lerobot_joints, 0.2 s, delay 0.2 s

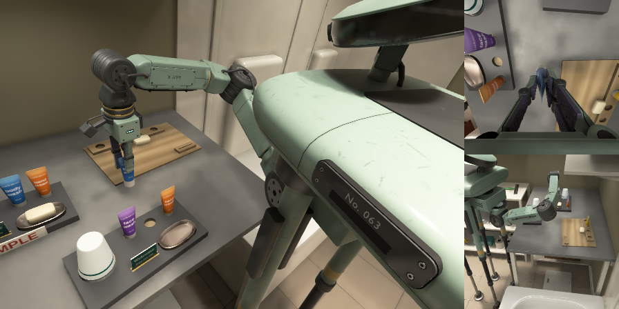R joints 3 109 -71 109 -67 101 0, 470 357 968, 1 0 -100, 93 36 1, 16. Torso joints 590. Base. Camera -92 371 1408, 70 -41 -58, -40 -90 14
{"j1.pos": 2.6, "j2.pos": 108.5, "j3.pos": -71.4, "j4.pos": 108.7, "j5.pos": -66.8, "j6.pos": 100.9, "j7.pos": 0.0, "grip.pos": 13, "t1.pos": 589.8, "forward.pos": 0.0, "left.pos": 0.0, "turn_left.pos": 0.0}

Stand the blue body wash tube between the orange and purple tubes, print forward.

{"j1.pos": 0.9, "j2.pos": 110.6, "j3.pos": -67.7, "j4.pos": 120.4, "j5.pos": -60.9, "j6.pos": 97.6, "j7.pos": 14.2, "grip.pos": 8, "t1.pos": 587.7, "forward.pos": 0.0, "left.pos": 0.0, "turn_left.pos": 0.0}
